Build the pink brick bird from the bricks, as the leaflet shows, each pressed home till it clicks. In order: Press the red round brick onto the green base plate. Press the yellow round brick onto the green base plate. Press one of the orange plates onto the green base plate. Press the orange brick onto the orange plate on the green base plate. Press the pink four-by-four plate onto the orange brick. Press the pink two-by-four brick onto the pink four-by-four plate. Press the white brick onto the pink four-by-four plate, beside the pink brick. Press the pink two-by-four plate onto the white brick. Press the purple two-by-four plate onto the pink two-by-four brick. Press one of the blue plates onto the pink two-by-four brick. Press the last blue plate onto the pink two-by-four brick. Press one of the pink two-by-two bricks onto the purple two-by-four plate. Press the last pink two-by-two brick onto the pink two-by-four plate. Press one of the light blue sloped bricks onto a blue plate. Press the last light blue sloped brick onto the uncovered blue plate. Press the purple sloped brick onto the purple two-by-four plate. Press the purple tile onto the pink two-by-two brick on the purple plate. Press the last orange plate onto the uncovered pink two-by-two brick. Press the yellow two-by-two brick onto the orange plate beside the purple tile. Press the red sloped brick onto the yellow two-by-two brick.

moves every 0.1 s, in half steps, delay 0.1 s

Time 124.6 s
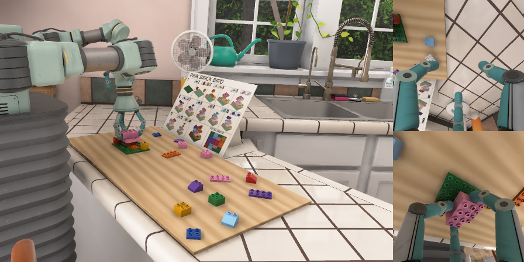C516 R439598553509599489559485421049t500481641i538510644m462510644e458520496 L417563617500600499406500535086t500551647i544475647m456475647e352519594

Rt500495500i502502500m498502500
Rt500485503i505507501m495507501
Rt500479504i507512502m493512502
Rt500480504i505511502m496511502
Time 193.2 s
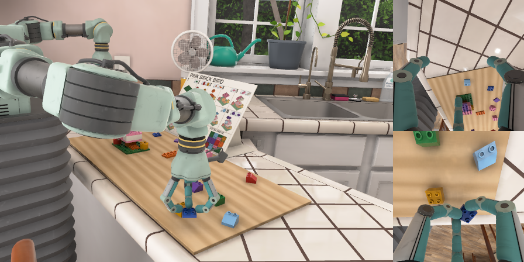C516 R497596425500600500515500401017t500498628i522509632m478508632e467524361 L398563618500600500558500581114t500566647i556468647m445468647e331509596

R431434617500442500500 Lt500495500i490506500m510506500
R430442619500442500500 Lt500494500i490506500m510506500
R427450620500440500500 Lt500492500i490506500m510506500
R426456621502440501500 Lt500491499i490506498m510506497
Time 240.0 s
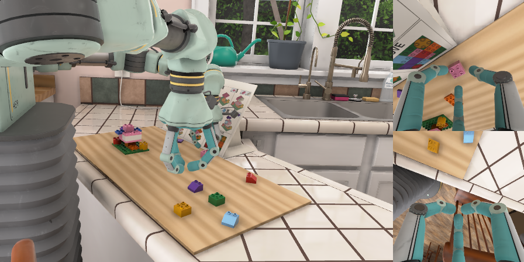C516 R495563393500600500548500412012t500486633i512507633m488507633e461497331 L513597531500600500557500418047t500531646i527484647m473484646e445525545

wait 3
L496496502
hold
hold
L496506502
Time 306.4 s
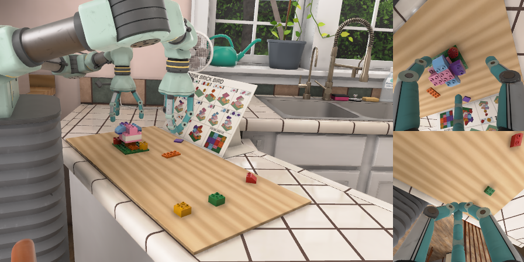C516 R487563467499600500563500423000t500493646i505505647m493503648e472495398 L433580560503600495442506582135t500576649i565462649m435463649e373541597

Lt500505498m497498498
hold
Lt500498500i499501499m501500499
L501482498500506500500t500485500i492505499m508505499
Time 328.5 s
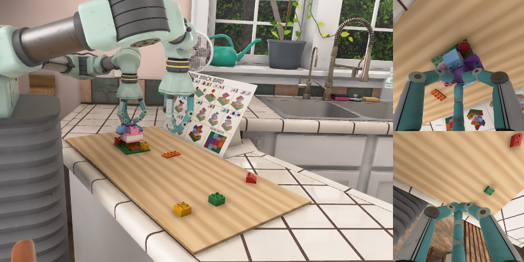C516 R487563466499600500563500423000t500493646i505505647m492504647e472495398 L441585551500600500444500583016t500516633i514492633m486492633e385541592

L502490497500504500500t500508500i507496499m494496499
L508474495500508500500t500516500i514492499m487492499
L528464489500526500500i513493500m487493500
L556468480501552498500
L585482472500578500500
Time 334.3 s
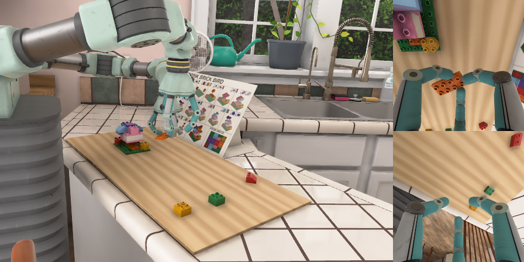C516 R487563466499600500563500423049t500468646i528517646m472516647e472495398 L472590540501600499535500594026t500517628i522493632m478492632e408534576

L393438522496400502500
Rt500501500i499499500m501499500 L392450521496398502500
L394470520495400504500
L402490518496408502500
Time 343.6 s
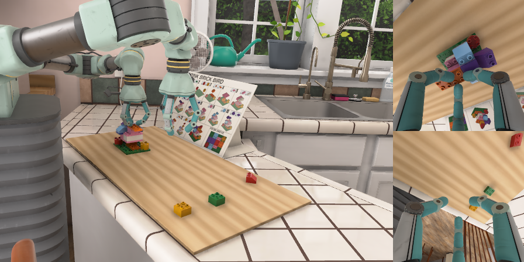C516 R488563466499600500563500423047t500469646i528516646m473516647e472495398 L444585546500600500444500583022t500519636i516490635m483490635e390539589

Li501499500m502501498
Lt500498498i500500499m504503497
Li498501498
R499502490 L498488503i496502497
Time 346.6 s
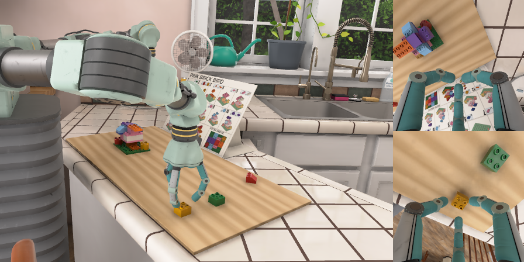C516 R494599434500600500563500422047t500469646i528516646m473516647e468516372 L453564584500600500444500583015t500515632i513492633m486492633e384519594

R498530499
R498522499
hold
hold
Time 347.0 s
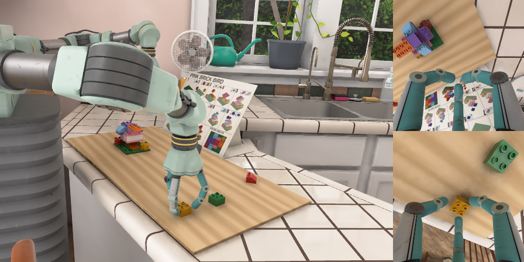C516 R494604434500600500563500422047t500469646i528516646m473516647e469519372 L453564584500600500444500583015t500515632i513492633m486492633e384519594

hold
hold
R498498499t500507500i493496500m508495500
Rt500502500i497498499m504498499
Rt500509497i488493495m513492495
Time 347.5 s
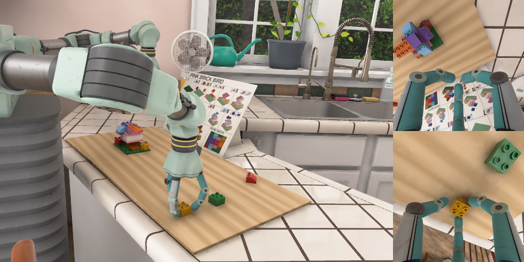C516 R494604434500600500563500422039t500473646i524514646m477513647e469519372 L453564584500600500444500583015t500515632i513492633m486492633e384519594

Rt500504500i496498500m505497500
Rt500503501i502501501m499501501
Rt500498502
Rt500505498i490495496m511495495
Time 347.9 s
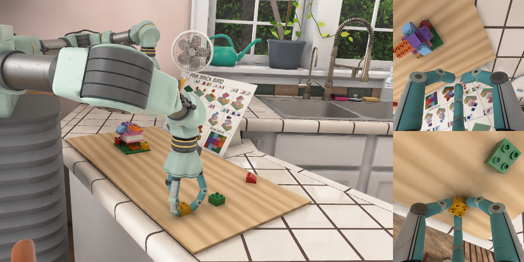C516 R494604434500600500563500422036t500476646i524513646m477512647e469519372 L453564584500600500444500583015t500515632i513492633m486492633e384519594

Rt500514493i478488489m522488488
Rt500522489i470484483m530483482
hold
Rm528486483
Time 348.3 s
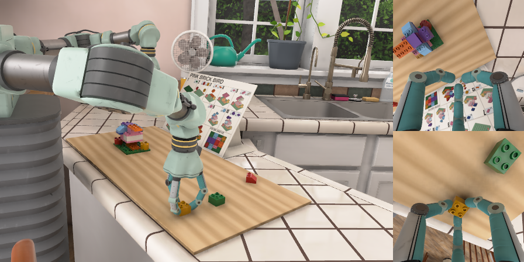C516 R494604434500600500563500422028t500479645i522510645m480509645e469519372 L453564584500600500444500583015t500515632i513492633m486492633e384519594

Rt500518491m528487483
hold
Ri473487485m528487484
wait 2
R498478499
R498460499t500517492m527488484
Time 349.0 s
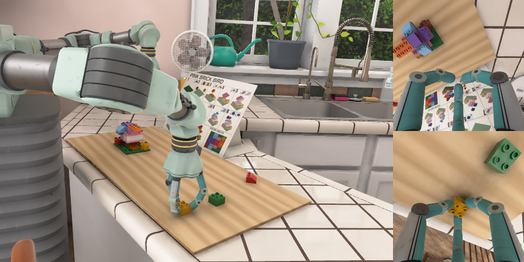C516 R494604434500600500563500422028t500480645i522511645m480509645e469519372 L453564584500600500444500583015t500515632i513492633m486492633e384519594

R498448499
R497452501
R497468501
R498482499t500516492i473488485
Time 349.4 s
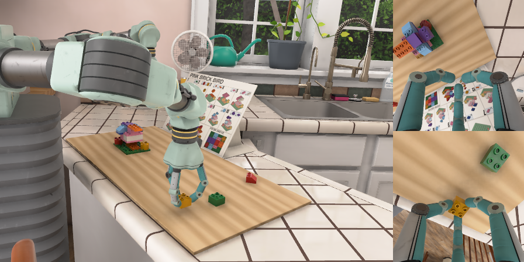C516 R494597434500600501563500422028t500480645i522511645m480510645e468515371 L453563584500600500444500583015t500515632i513492633m486492633e384519594

hold
R498496499
hold
hold
B500499504
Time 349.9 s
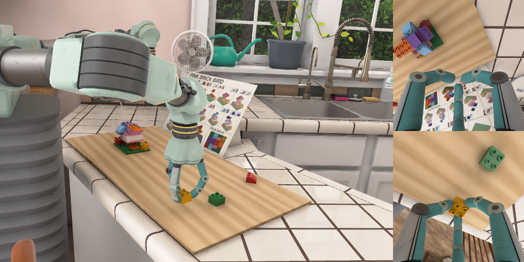C516 R494596434500600500563500422028t500480645i522511645m480510645e468515371 L453564584500600500444500583015t500515632i513492633m486492633e384519594

B501497515
B501494531
B502490547
B502488561
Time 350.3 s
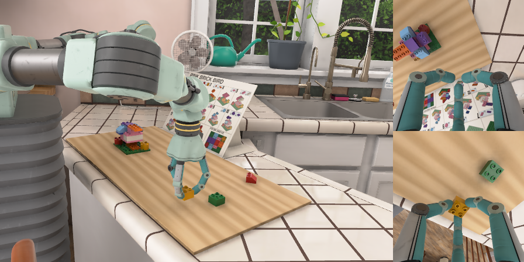C516 R497596442500600500568500427028t500480645i522511645m480510645e475515378 L444564589500600500438500578015t500515632i513492633m486492633e375519594

B503486571
Ri473489485m527489484 B504485576
B504484576
B503486572
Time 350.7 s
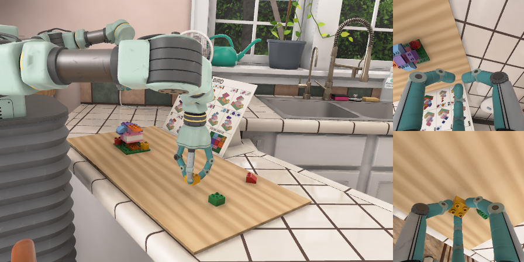C516 R501596466500600500582500442028t500480645i522511645m480510645e493515399 L419563600500600500423500564015t500515632i513492633m486492633e351519590

B503487563
B502490551
B502493536
B501497519
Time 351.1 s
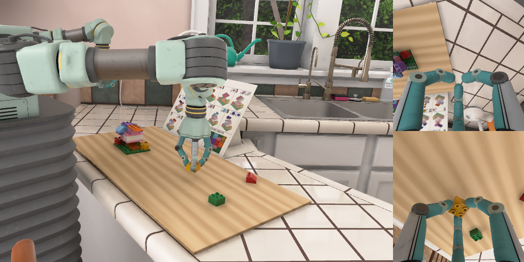C516 R501596484500600500589500455028t500480645i522511645m480510645e502515417 L400563604500600500414500552015t500515632i513492633m486492633e333519584

hold
hold
hold
R488484509500502500500
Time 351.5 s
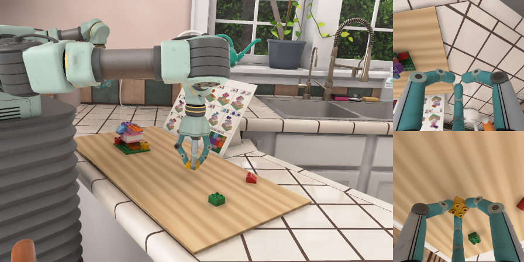C516 R500596486500600500590500456028t500480645i522511645m480510645e503515418 L399564604500600500414500551015t500515632i513492633m486492633e332519584

R474468524500506500500
R445452556500514500500t500515493i472489485m528489484
R421444581500520500500
R401446601500526500500
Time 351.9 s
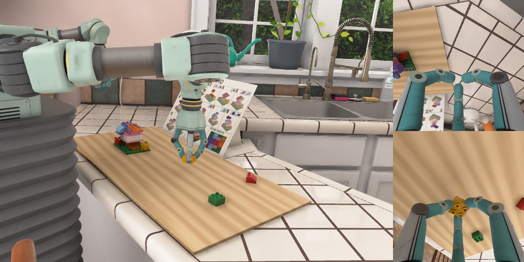C516 R494590492500600500587500451028t500480645i522511645m480510646e503512425 L399563604500600500414500551015t500515632i513492633m486492633e332519584

R394448609500528500500
R389454613501528498500
R389458613501528498500
R388462612503528499500
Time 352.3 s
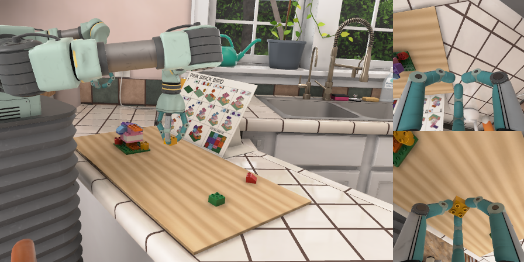C516 R477583511501600500578500438028t500480645i522511645m481510646e499509445 L399564604500600500414500551015t500515632i513492633m486492633e332519584

R388466612502528501500
R388470612502528501500
R389474613502528501500
R394482609502528501500
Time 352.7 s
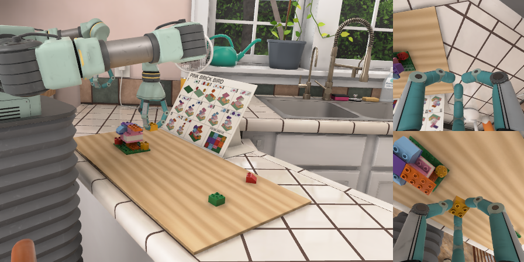C516 R459578529501600501568500426028t500480645i522511645m481510646e489507466 L399564604500600500414500551015t500515632i513492633m486492633e332519584

R403490598502526501500
R426502572500518500500
R450508547501512498500
R475510522
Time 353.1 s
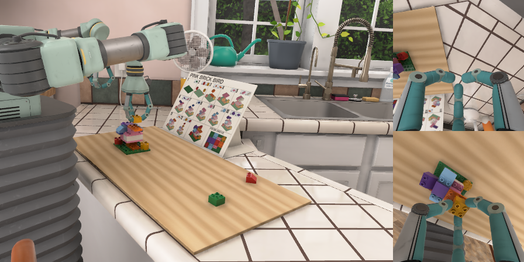C516 R445578544501600500558500419028t500480645i522511645m481510646e478508481 L398564605500600500414500551015t500515632i513492633m486492633e332519584

hold
R498500499502502501500t500514494i471490485m528490484
hold
R500496496502500501500
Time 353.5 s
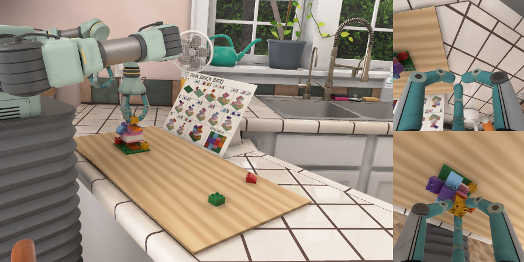C516 R444579545501600501557500418028t500480645i522511645m481510646e477509483 L399564604500600500414500551015t500515632i513492633m486492633e332519584

R499498497i472490485
Rt500513494m527491485
Ri473491486
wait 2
R499504497
R499510497498502499500
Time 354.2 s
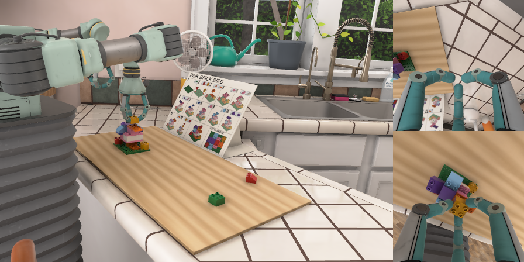C516 R444579545501600501557500418029t500480645i522511646m481510646e477509482 L399564604500600500414500551015t500515632i513492633m486492633e332519584

R499512497
R501510498
R499506497t500512495
R499504497
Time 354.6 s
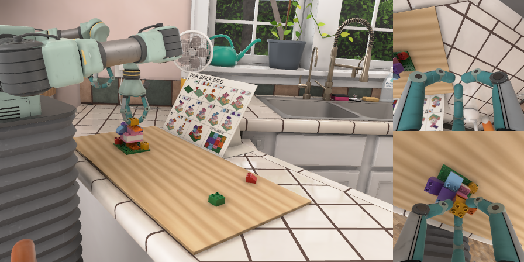C516 R444581545501600500557499417029t500480645i522511646m481510646e476510483 L399564604500600500414500551015t500515632i513492633m486492633e332519584

hold
hold
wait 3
R499506497t500511495m526491486
R499512497503500499500
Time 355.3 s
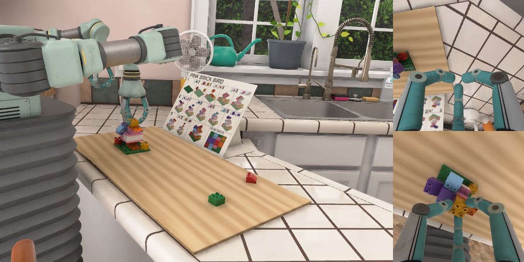C516 R444581545501600500557500418029t500480645i522511645m481510646e476510483 L399564604500600500414500551015t500515632i513492633m486492633e332519584

R498518499
R498522499
R498520499
hold
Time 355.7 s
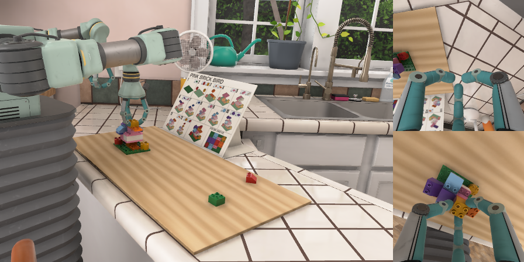C516 R444583545502600502556500417028t500481645i522512645m481511645e476511483 L399563604500600500414500551015t500515632i513492633m486492633e332519584

Rt500514493i476487487m524486487
hold
Rt500515493i475486487m525486486
Ri474487486m526488485
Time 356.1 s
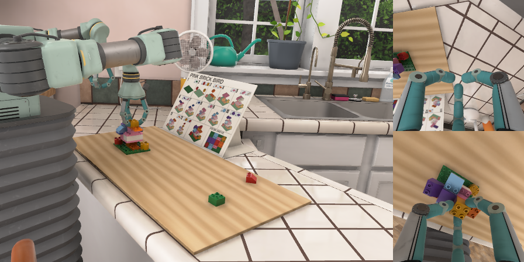C516 R444583546502600502557500418027t500482643i522511645m480509645e476512484 L399564604500600500414500551015t500515632i513492633m486492633e333519584

hold
hold
R500516496
R499518497
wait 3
R500508496t500507497i486493494m514493494
R500498496t500499500i499500500m501500500
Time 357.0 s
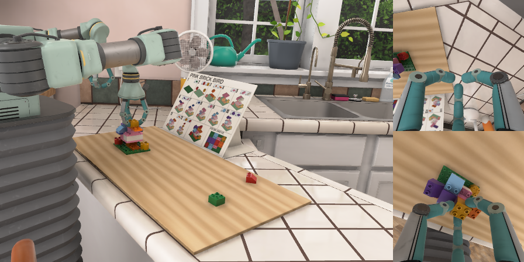C516 R444583546502600502556501417026t500483643i522510645m480509645e476512484 L398563604500600500414500551015t500515632i513492633m486492633e333519584

Rt500498500i501501500m499501500
R500496496t500497500i502502500m498502500
R500494496t500497500i503502500m498502500
R500488496t500492501i505504500m495504500
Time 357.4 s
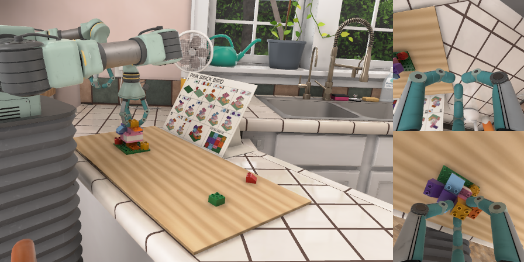C516 R444583546502600501557500418032t500480643i525512645m477510645e476512484 L399564605500600500414500551015t500515632i513492633m486492633e332519584

R500472496t500491502i504504501m494505501
R503456495t500491503i502503501m496504501
R518450485500496500500
R540458473500492500500t500497501
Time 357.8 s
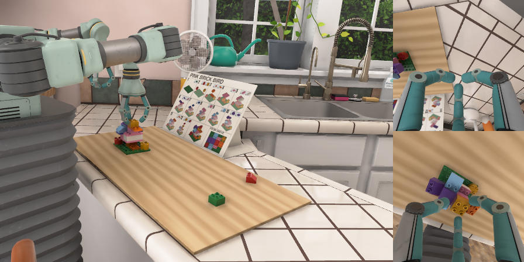C516 R444578545502600501557500418047t500470646i528516646m473515646e476508483 L399564604500600500414500551015t500515632i513492633m486492633e332519584

R580474450499484502500t500498500m499501500
R614492429499476502500
R637504413499470502500
R645512408500468500500
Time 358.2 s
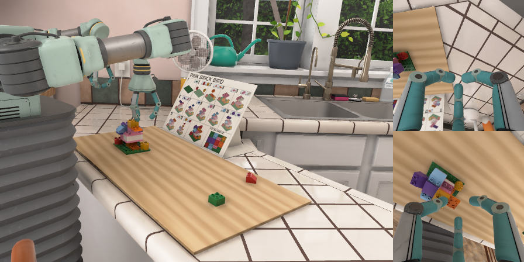C516 R460575536501600501566500425049t500468646i528516646m472516646e486505470 L399564604500600500414500551015t500515632i513492633m486492633e332519584

R646518406498468499500
R645520408498468499500
R647524409498468499500
R647526409500470500500
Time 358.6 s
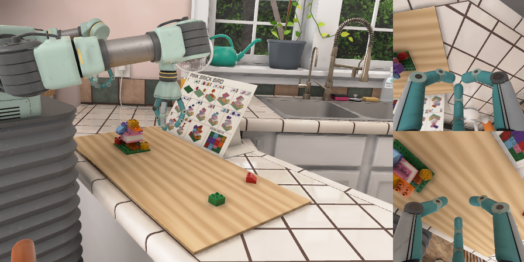C516 R483579522501600501578500438049t500468646i528516646m472516646e496506453 L399564604500600500414500551015t500515632i513492633m486492633e332519584

R647528409500470500500
R645530408500468500500
R645532408498468499500
R644534410498468499500
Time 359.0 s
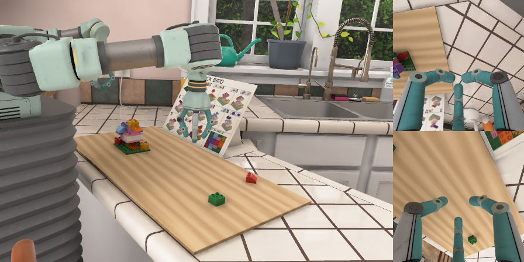C516 R507584507500600501588500452049t500468646i528516646m472516646e501509438 L399564604500600500414500551015t500515632i513492633m486492633e332519584

R644536410498468499500
R641538410498468499500
R635542413500470500500
R622544422500474500500
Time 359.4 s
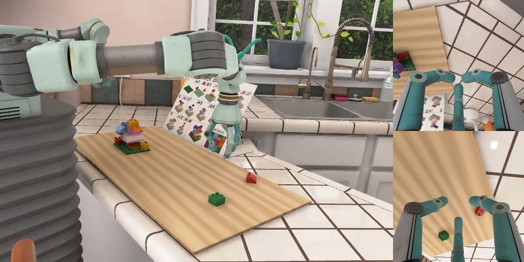C516 R531590493500600500595500468049t500468646i528516646m472516646e502514430 L399564604500600500414500551015t500515632i513492633m486492633e332519584

R593542439501480498500
R562534460499486497500
R530520478
R512508491
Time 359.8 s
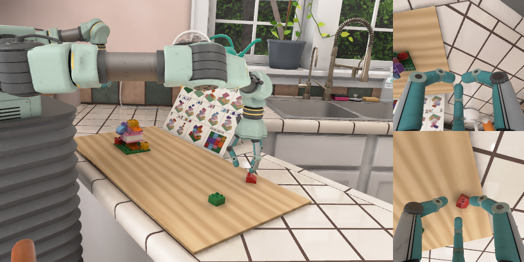C516 R544597485500600500597500477049t500468646i528516646m472516646e503519430 L399564604500600500414500551015t500515632i513492633m486492633e332519584

hold
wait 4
R496496500
R495496501
hold
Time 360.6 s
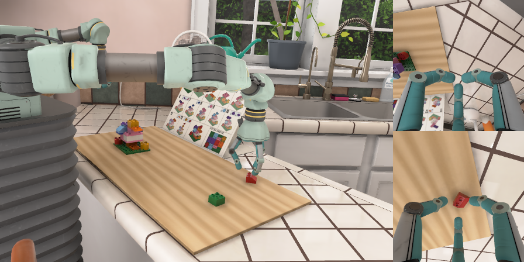C516 R544597485500600500597500478049t500468646i528516646m472516646e503519430 L399564604500600500414500551015t500515632i513492633m486492633e332519584

hold
hold
hold
R496504500
R496514500
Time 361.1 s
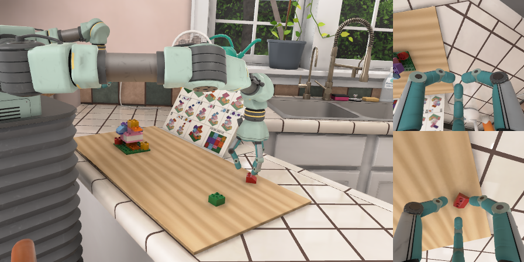C516 R544597485500600500597500478049t500468646i528516646m472516646e503519430 L399564604500600500414500551015t500515632i513492633m486492633e332519584

R496526500
R496532500
R498528499
R497520498
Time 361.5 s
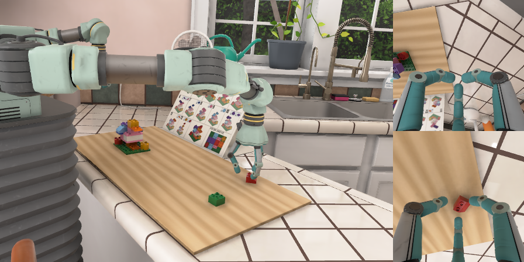C516 R544602486500600500597500478049t500468646i528516646m472516646e503522431 L399564604500600500414500551015t500515632i513492633m486492633e332519584

R497510498
R497502498
hold
hold
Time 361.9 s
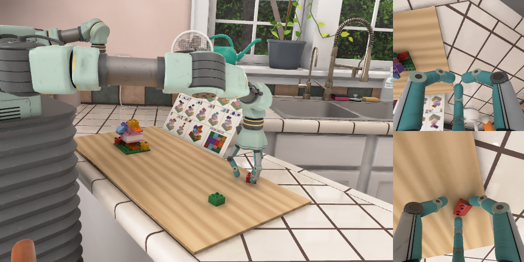C516 R544604485500600500597500478049t500468646i528516646m472516646e503523431 L399563604500600500414500551015t500515632i513492633m486492633e332519584

Rt500503500i497498500m503499500
Rt500511500i490494500m510495500
hold
Rt500502500i496498499m504498499
Rt500504498i491495496m509495496
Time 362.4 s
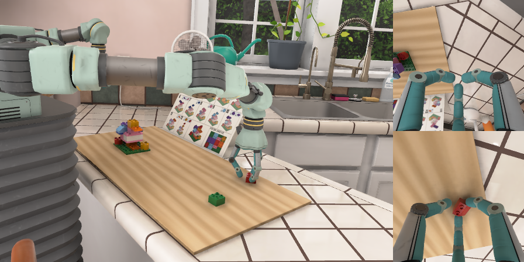C516 R544604485500600500597500478033t500477646i522512647m478513647e503523431 L399564604500600500414500551015t500515632i513492633m486492633e332519584

Rt500510495i483491491m516491491
Rt500514493i479490489m520489489
Rt500510495i480492490
Rt500506497
